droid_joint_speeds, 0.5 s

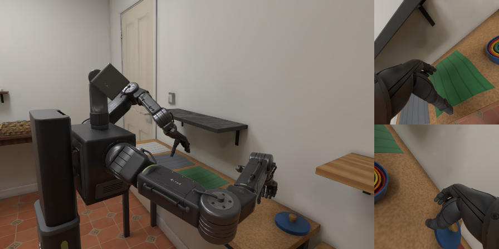R joints 46 78 -39 102 79 -62 8, 519 -405 77, 0 0 -100, 98 22 0, 46, tips 12 10 104, 18 68 106, 3 69 105, -10 69 102, -23 71 92. L joints 128 16 -105 122 83 -77 106, 415 -24 171, 0 0 -100, -100 0 0, 81, tips 13 10 103, 18 -89 104, 3 -90 105, -11 -90 102, -24 -88 86. Torso joints 615. Base. Camera -204 -803 519, 63 75 -20, 77 -64 3

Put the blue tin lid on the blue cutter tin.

[0.12, -0.18, 0.04, -0.60, 0.01, -0.06, -0.33, 0.43, 0.000, 0.000, 0.000, 0.000, 0.000, 0.000, 0.000, 0.000, 0.000, 0.000, 0.000, 0.000, 0.000, 0.000, 0.000, 0.00, 0.00, 0.00, 0.00, 0.00, 0.00, 0.00, 0.00, 0.000, 0.000, 0.000, 0.000, 0.000, 0.000, 0.000, 0.000, 0.000, 0.000, 0.000, 0.000, 0.000, 0.000, 0.000, 0.000, 0.000, 0.000, 0.000]
